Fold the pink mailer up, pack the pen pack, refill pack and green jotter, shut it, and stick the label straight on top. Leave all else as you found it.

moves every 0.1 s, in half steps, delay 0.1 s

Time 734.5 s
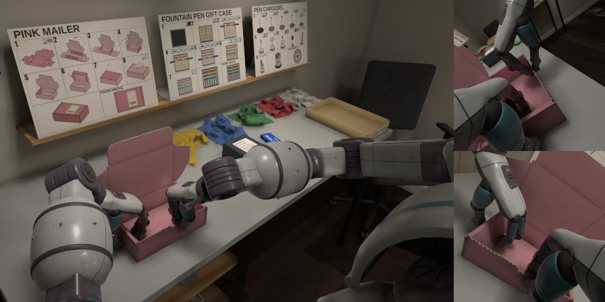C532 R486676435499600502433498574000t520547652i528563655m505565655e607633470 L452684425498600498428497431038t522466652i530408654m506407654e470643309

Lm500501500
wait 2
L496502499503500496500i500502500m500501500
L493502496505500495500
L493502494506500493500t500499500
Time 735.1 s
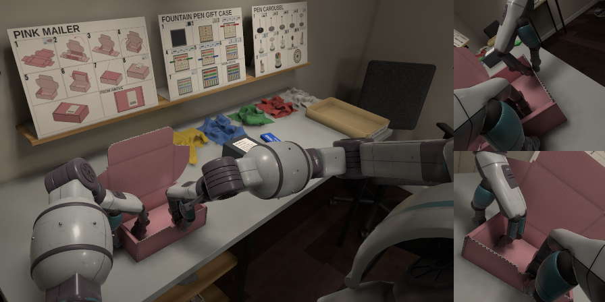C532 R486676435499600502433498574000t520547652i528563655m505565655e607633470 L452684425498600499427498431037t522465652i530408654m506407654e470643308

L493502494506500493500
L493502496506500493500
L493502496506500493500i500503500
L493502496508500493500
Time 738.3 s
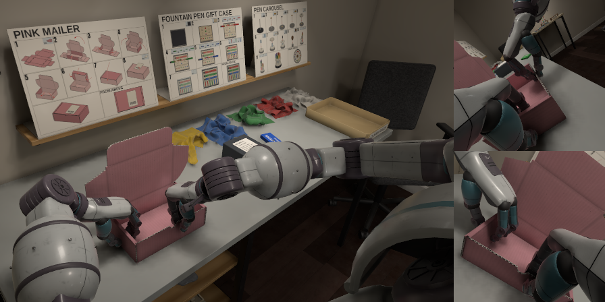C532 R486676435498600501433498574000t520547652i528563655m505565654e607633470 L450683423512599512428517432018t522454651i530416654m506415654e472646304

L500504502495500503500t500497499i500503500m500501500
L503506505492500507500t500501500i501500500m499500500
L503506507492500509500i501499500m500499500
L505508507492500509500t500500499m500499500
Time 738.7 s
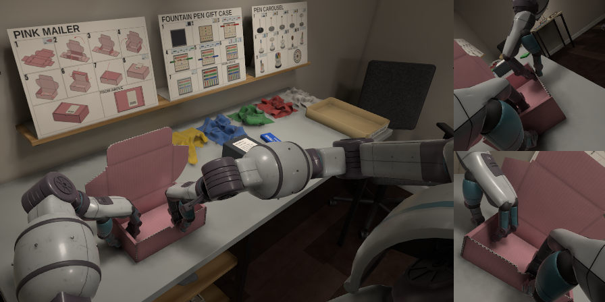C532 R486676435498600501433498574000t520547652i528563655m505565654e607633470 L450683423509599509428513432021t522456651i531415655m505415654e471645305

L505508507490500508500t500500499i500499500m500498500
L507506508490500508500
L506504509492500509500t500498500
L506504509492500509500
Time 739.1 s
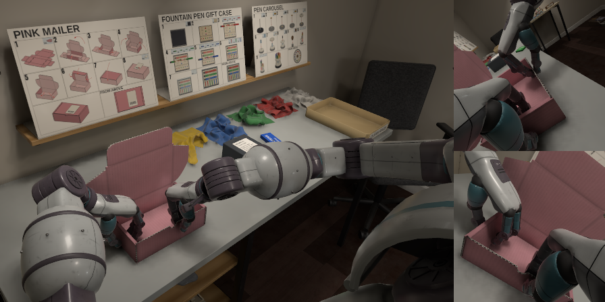C532 R486676435499600501433498574000t520547652i528563655m505565654e607633470 L451684424503600502428504431026t522459651i531413655m505412654e470644307

L507506508492500507500t501496500
L505506507494500507500t501494499i499500499
Lt501492498
L503506505t501491498
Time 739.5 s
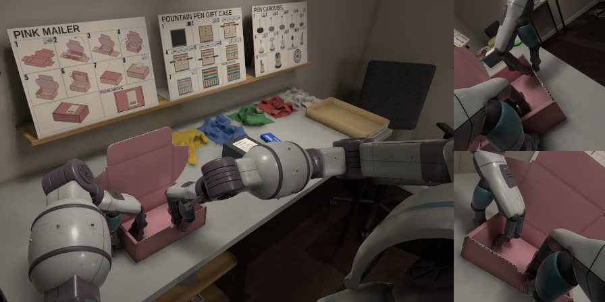C532 R486676435499600502433498574000t520547652i528563655m505565654e607633470 L451684425497600498428497431028t522461652i531413654m505412654e470643308

Lt501490498
Lt501489497
L503504505500500498500t500494499i500503500m501502500
L501504504503500496500t501483495i500511498m501507498
L500502502506500493500t503472489i500519495m501511496
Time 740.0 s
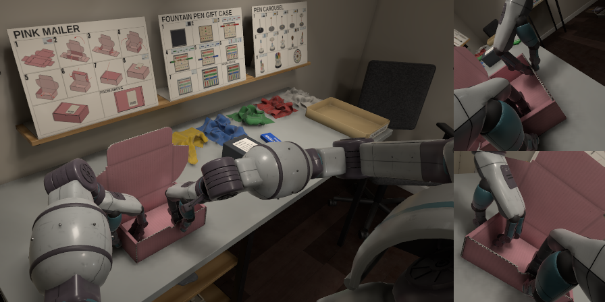C532 R486676435499600502433498574000t520547652i528563655m505565654e607633470 L451684424497600498428496431028t522461652i530413654m505412654e470643308

L498502500506500491500t503469488
L498502500506500493500t504469488i499516496m500508498
L498500500508500493500t504471489i499515496
L498498500508502491500i499515496m500507499
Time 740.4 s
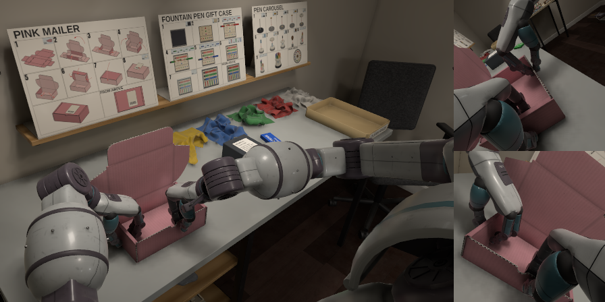C532 R486676435499600501433498574000t520547652i528563655m505565654e607633470 L450684424502600502428502431016t522455651i530420653m506419652e470644307

L498498500508502491500t504473489i500515495m500507498
Rt505529488m502489495 L500496502508500493500m500507498
L500496500506500493500t505476490i500512496
L498496500506500493500t505475490i500513496m500506499
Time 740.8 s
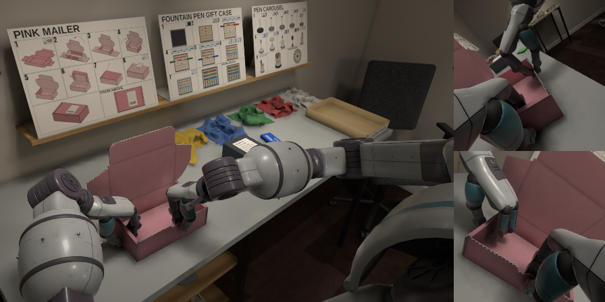C532 R486676435499600502433498574000t520547653i528563654m506564654e607633470 L450684423507599507428510431004t521449650i530426652m506424652e471645305

L498498500508500491500t505475489m500507498
L498498498508500493500t505475489i500515495m500508498
Lt505475489i500517494m500510497
hold
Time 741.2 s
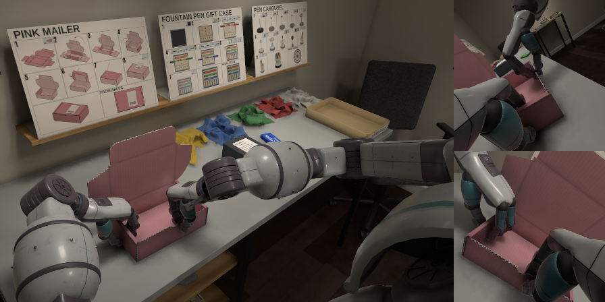C532 R486676435499600502433498574000t520546653i528563654m507564654e607633470 L449684423511599512429516432004t521448650i530425653m506423653e472646304

L500498502
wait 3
Lt505474488m501510495
hold
hold
L500500502495500503500e491490502
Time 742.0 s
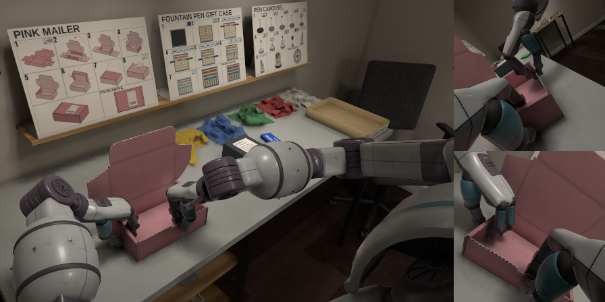C532 R486676435499600502433498574000t520546653i528563654m507564654e607633470 L449684423511599512429517432003t521448651i530425653m506424653e472646304

L502502502490500510500
L503504505487500512500
L503508505487500512500
L504508503487500514500
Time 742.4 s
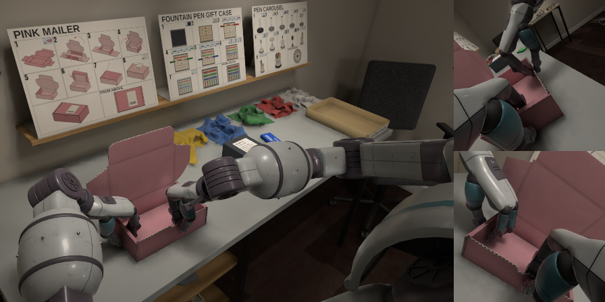C532 R486676435499600502433498574000t520547653i528563654m507564655e607633470 L449685423503600504428505431003t522449651i531426653m506425653e470644306

L504510503487500512500
L504510503492500507500
hold
hold
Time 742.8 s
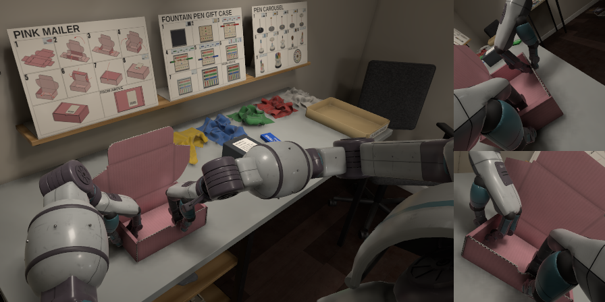C532 R486676435499600502433498574000t520547652i528563654m507564655e607633470 L450684423497600498428497431003t522449651i531426653m506425653e469642307

L507502506500502498500t503486495i499508498m500505498
L510496510503502495500t500499500i500501500m500501500
L510496510t500500499i500499500m500499500
L509498508502500498500t500498499i501497500m500497500
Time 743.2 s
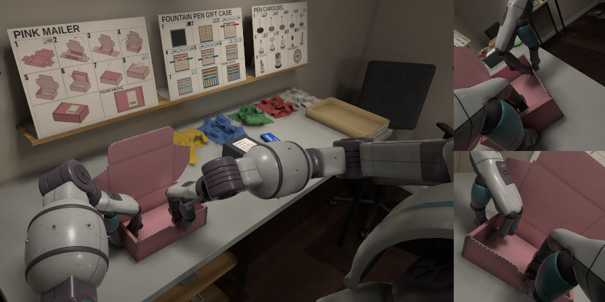C532 R486676435499600502433498574000t520547652i528563654m507564655e607633470 L450684424500600499427499431007t521454653i530427653m506426652e469643307

Lt501496498i500497500
Li500497500m500498500
Lt501495498i500497501m500497501
L502498502500500498500i500498500m500498500
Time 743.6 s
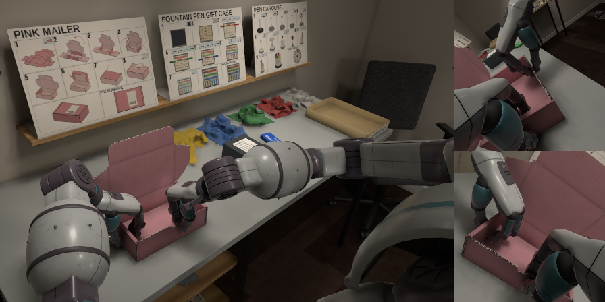C532 R486676435499600502433498574000t520547653i528563654m507564655e607633470 L451684425500600500427499431014t520458653i530424653m506423652e470643308

L500474502508500493500t502494497i500501500m500499500
L496448499513500486500t502492497m500501500
L493436494513500486500t502491497i500502500m500502500
L490440488508500489500t501491497i500502500
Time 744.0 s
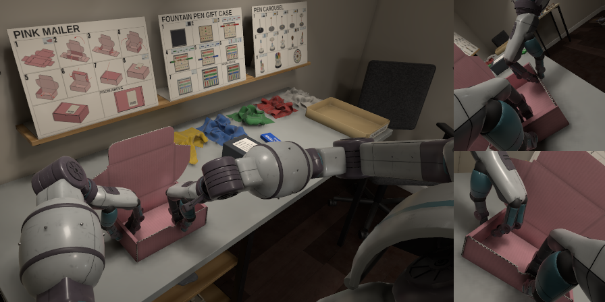C532 R486676435499600502433498574000t520547653i528563654m507564655e607633470 L451676424506600506428508431014t522457652i530424653m506422653e469643306

L485454483503500496500
L482470480498500502500
L487492485t499508502i500498501m500498501
L493510494t499512503i500496501
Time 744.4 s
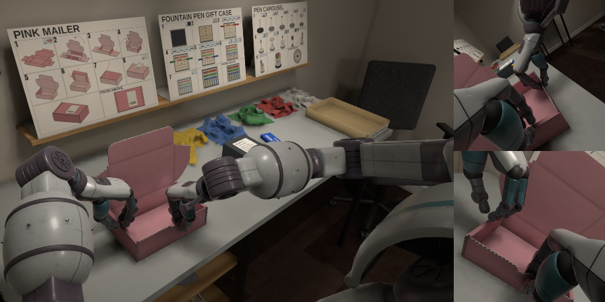C532 R486676435499600502433498574000t520547653i528563654m507564655e607633470 L448667420507600507428510431007t522451649i530425653m506423653e467640303

L498520502t499512503m500497501
L498520502t500508502i499497501m500498501
L498524502i499496501
L496532501
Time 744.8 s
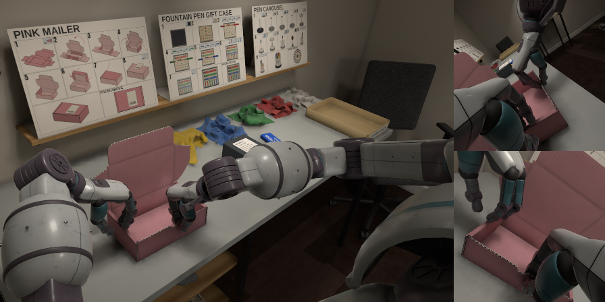C532 R486676435499600502433498574000t520547652i528563654m507564655e607633470 L448669420508599508428511432021t522463653i530423653m506420654e467640303

L496538501i500495501
L496542501i500495502
L496542501i499494503m500499501
Li499493503
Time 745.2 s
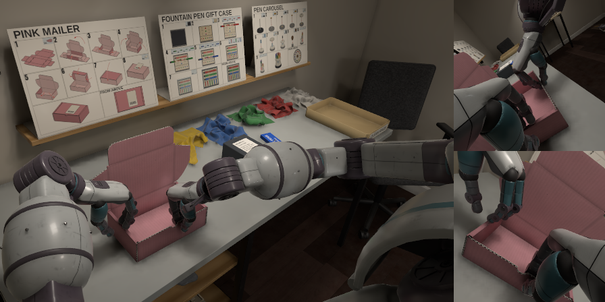C532 R486676435498600502433498574000t520547652i528563654m507564655e607633470 L448669420509599509428512432021t522464653i530423653m506421653e468641303

hold
Li500492503
L496538501t500502500i500488503m500495502
L496516501t500503500i499486503m500494502
L496486501497498504500i499485503m500494502
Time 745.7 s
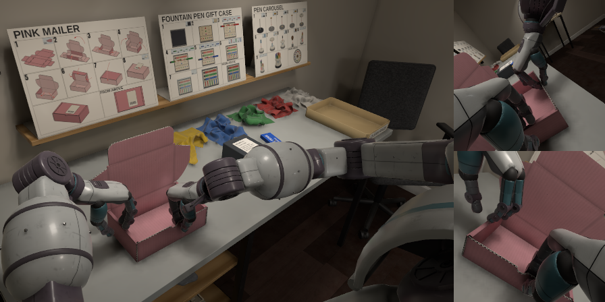C532 R486676435498600502433498574000t520547652i528563654m507564655e607633470 L448669420509599509428513432022t522464653i530423653m506420654e468641303

L495458505497490495500i500492502m500495502
L489434504497480485500i501504499m500499500
L485434503495466474500i501507498m500501499e489486492
L481444504495456464500m500502499e495494485
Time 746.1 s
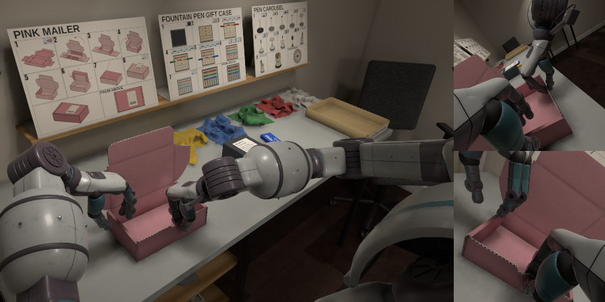C532 R486676435499600502433498574000t520547653i528563654m507564655e607633470 L447659421515599507437516424033t521467653i530413656m506415655e465638303

L479452504496452460500
L479454502496450460500i500501500
L479454502494450460500
L479454502496450458500
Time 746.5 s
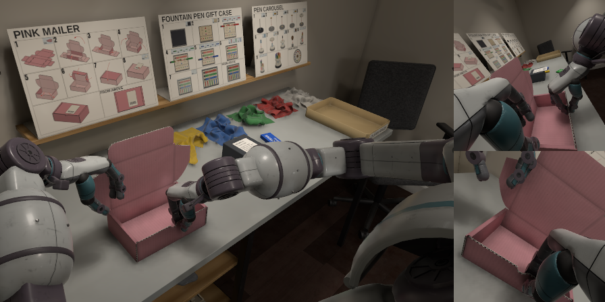C532 R486676435499600502433498574000t520547653i528563654m507564655e607633470 L445649421536592512469524408030t521467653i530416654m506416655e466639300

L482456500496450458500
L484456501496450460500
L482456500496450460500
L484456499496452460500
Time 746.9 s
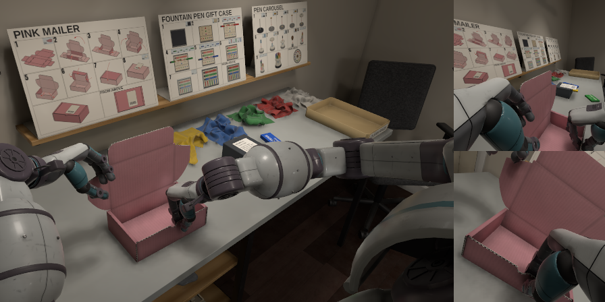C532 R486676435499600502433498574000t520547653i528563654m507564655e607633470 L442637422556579526513523403030t521467653i530417654m506416655e467641293

L486456499496452460500
L483454505498450461500
L476454517499452463500
L472454535500460469500
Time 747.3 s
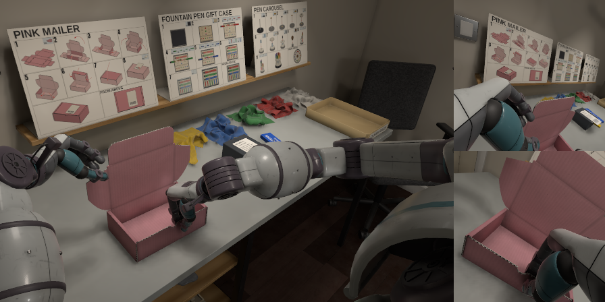C532 R486676435499600502433498574000t520547653i528563654m507564655e607633470 L438626423563562546552510415030t521467653i530417654m506416655e469642285

L487482552501476484500
L507512563
L523530556502498500500
L530532543
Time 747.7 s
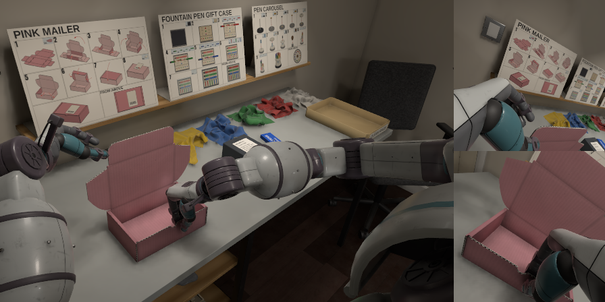C532 R486676435499600502433498574000t520547653i528563654m507564655e607633470 L437621435561553558568502427030t521467653i530417654m506416655e469644292

L532534535
L530532531
L518522520
hold
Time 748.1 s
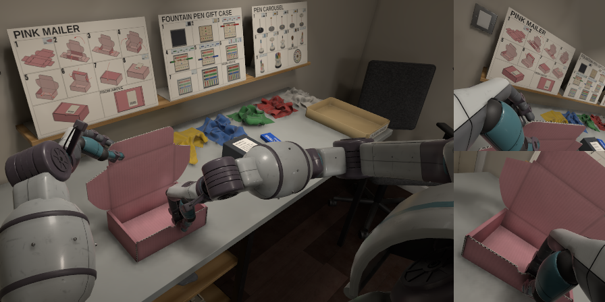C532 R486676435499600502433498574000t520547653i528563654m507564655e607633470 L443627442561553559568502427030t521467653i530417654m506416655e472647295

L500502502
hold
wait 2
L496504501
L494504501
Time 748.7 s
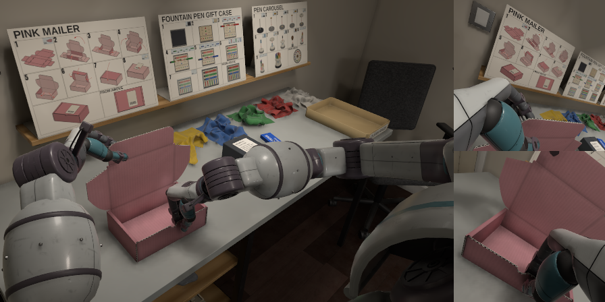C532 R486676435499600502433498574000t520547653i528563654m507564655e607633470 L444628443561553559568502427030t521467653i530417654m506416655e472647295

hold
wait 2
Lt500498500i500503500m500504500
L498502502t500496500i500504500m500505500
Li500504500m500505500
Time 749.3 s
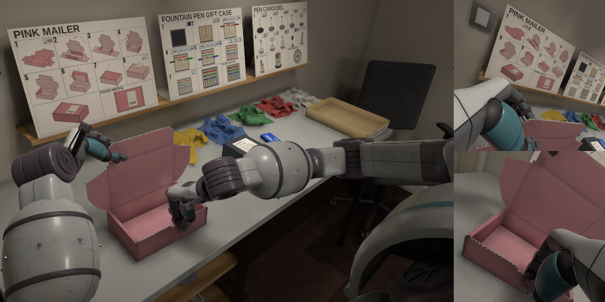C532 R486676435499600502433498574000t520547653i528563654m507564655e607633470 L444628443561553559568502427029t521467653i530417654m506417655e472647295

Lt500497500i500505500m500505500
Lt500497500i500505500m500505500
Lt500497500i500505500m500505500
Lt500497500i500505500m500506500
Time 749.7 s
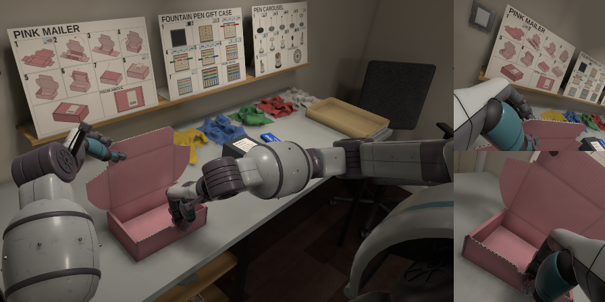C532 R486676435499600502433498574000t520547653i528563654m507564655e607633470 L444628443561553559568502427018t522462653i530423655m506424655e472647295

Lt500497500i500505500m500506500
Lt500497500i500505500m500506499
Lt500497500i500505500m500506499
Lt499496500i500505500m500505500
